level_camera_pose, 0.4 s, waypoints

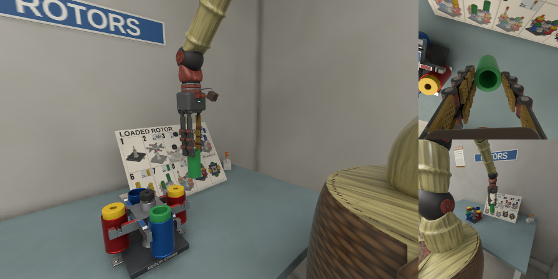R -54 139 610, 0 100 1, 53 -1 85, 43. Base. Camera 349, 0 18 98, 100 2 0
R486535402500600501553499585043 B500500500

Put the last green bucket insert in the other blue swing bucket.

R456528376500600501553500585038
